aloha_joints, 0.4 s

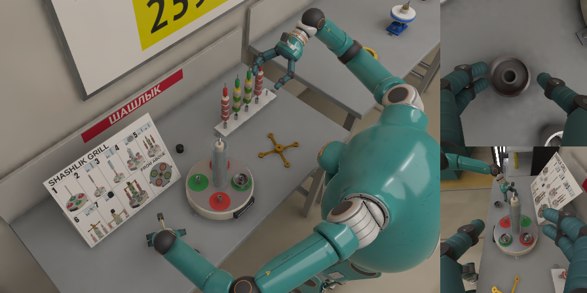R joints 69 57 -12 113 -74 73 -98, 441 -73 453, 22 85 -47, 97 -24 0, 74, tips 0 -46 146, 12 44 147, -12 46 146. L joints 48 73 -51 77 -77 49 -131, 550 400 36, 36 -35 -86, -70 -72 0, 62, tips 0 39 145, 12 -40 146, -12 -40 146. Torso joints 473. Base. Camera 91 804 1334, 31 -51 -80, -86 -51 0
[0.846, 1.274, -0.882, 1.344, -1.349, 0.859, -2.291, 0.49, 0.000, 0.039, 0.145, 0.012, -0.040, 0.146, -0.012, -0.040, 0.146, 1.207, 1.000, -0.215, 1.966, -1.297, 1.281, -1.712, 0.59, 0.000, -0.046, 0.146, 0.012, 0.044, 0.147, -0.012, 0.046, 0.146, 0.473, 0.000, 0.000, 0.000]

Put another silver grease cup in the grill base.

[0.847, 1.267, -0.886, 1.339, -1.354, 0.855, -2.289, 0.51, 0.000, 0.040, 0.146, 0.012, -0.038, 0.147, -0.012, -0.038, 0.147, 1.207, 0.999, -0.215, 1.966, -1.297, 1.281, -1.713, 0.59, 0.000, -0.047, 0.146, 0.012, 0.045, 0.147, -0.012, 0.046, 0.146, 0.473, 0.000, 0.000, 0.000]
